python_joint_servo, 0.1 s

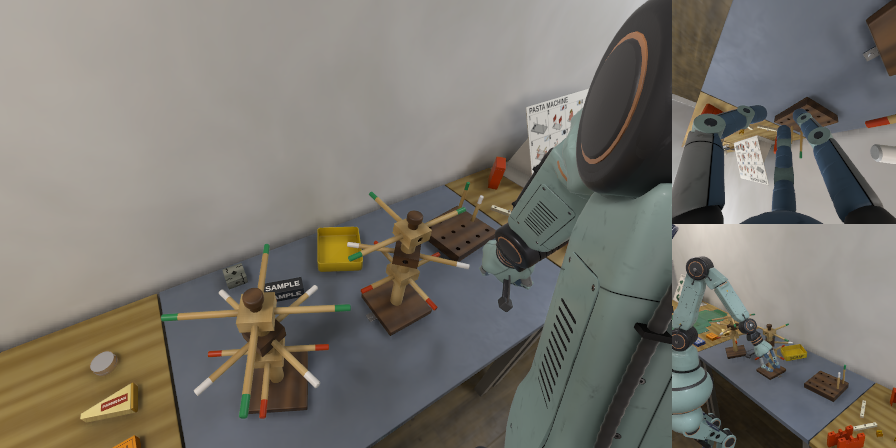R joints 49 11 134 -45 -1 -17, 274 -368 175, 27 -44 -85, 95 28 16, 29, tips 0 -30 145, 14 13 156, -15 8 156. Torso joints 273. Base. Head -29 42. Camera 46 170 730, 65 -35 -67, -48 -88 0
arm.servo_j([0.863, 0.183, 2.335, -0.780, -0.010, -0.293])
arm.gripper.move(0.029)
arm.move_thumb(0.000, -0.030, 0.145)
arm.move_index(0.014, 0.013, 0.156)
arm.move_middle(-0.015, 0.008, 0.156)
torso.move(0.273)
base.move(0.000, 0.000, 0.000)
head.move(-0.499, 0.738)

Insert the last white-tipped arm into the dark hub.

arm.servo_j([0.854, 0.222, 2.249, -0.469, 0.057, -0.441])
arm.gripper.move(0.028)
arm.move_thumb(0.000, -0.031, 0.145)
head.move(-0.496, 0.738)
